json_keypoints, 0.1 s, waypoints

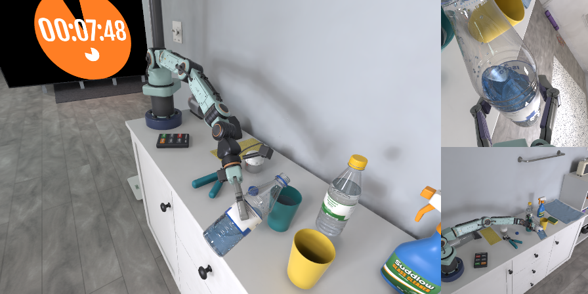R 427 -570 97, 38 -74 -56, -7 -63 78, 60. Camera 418 -894 457, -13 84 -52, 98 18 5
{"arm": {"points": [381.5, -481.0, 164.1, 429.3, -544.4, 65.5, 423.9, -594.6, 128.0]}}

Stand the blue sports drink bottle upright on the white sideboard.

{"arm": {"points": [377.8, -470.3, 181.2, 434.1, -529.6, 86.5, 423.2, -578.2, 137.0]}}
